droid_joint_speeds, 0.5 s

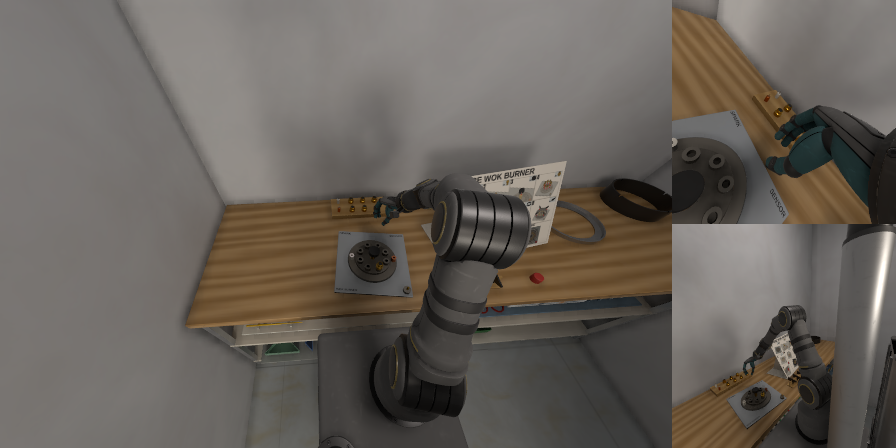R joints 14 21 -4 109 55 37 -74, 510 -37 124, -7 17 -98, 94 33 -1, 25, tips 13 21 104, 20 59 106, 6 58 105. Torso joints 525. Base. Camera 17 153 693, 65 -5 -76, -7 -100 0

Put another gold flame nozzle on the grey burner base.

[-0.97, 0.52, -0.91, -0.60, -0.59, -0.33, 2.09, 0.69, 0.000, 0.000, 0.000, 0.000, 0.000, 0.000, 0.000, 0.000, 0.000, 0.000, 0.000, 0.000, 0.000]
